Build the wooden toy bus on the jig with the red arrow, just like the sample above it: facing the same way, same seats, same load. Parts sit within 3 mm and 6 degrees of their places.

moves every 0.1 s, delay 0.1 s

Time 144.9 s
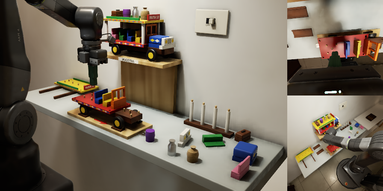C518 R454576506500600500575500434000e413470437

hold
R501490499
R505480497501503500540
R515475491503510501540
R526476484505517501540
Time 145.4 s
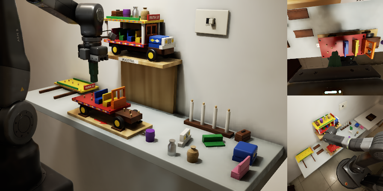C518 R455571505500600501574501433000e412470435

R534483480506523502540
R538492477507526503540
R541499476507527503540
R541503476507527504524
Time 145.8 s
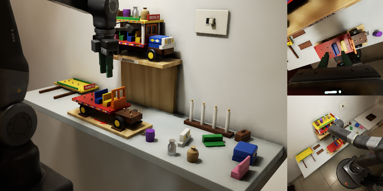C518 R469564497498599511549510413048e411469430

R542507476507528505500
R542509475507528506500
R542510475507528507500
R542511475507527507500
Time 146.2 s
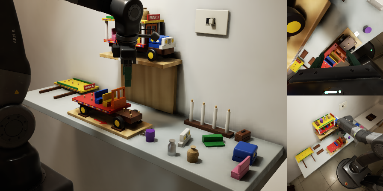C518 R490567485496597524502525403072e419470434

R542513475507527508500
R541513476507527509500
R541514476506526510500
R540515476506525511500
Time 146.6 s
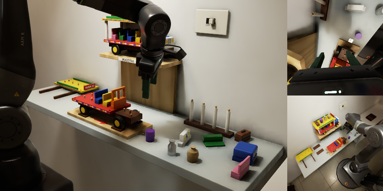C518 R509573474496593537459532414072e434473436

R540516476507525512500
R540516476507525513500
R541516476506524513500
R540517476506524513500
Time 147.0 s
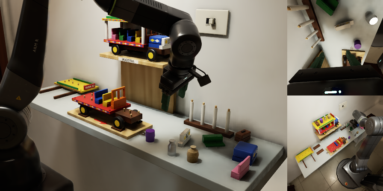C518 R525579465494588546428529436072e449477435

R539517476506524514500
R539517476506523515500
R537517478506521515500
R532517481505518513500
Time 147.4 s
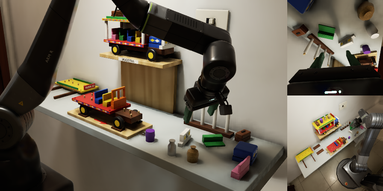C518 R545588453493581558404511473072e473490429

R521516487503512509500
R511513493502507505500
R503507497
R500502499
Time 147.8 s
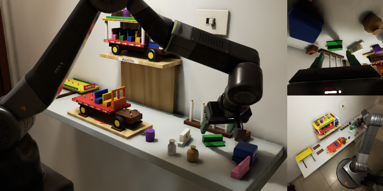C518 R554594448493578562401500489072e481496426

hold
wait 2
R498499500
R497499500
hold
